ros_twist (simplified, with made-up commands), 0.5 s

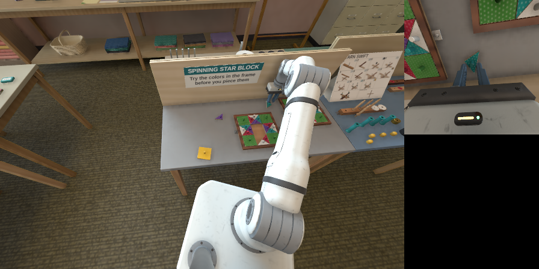R 769 -71 45, 0 0 -100, -31 95 0, 22. Base. Camera -9 168 736, 52 14 -84, 25 -97 0

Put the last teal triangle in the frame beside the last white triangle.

twist: {linear: {x: 0.001, y: 0.000, z: -0.028}, angular: {x: 0.00, y: 0.01, z: 0.00}}
gripper: {position: 0.022}
cmd_vel: {linear: {x: 0.000, y: 0.000}, angular: {z: 0.000}}
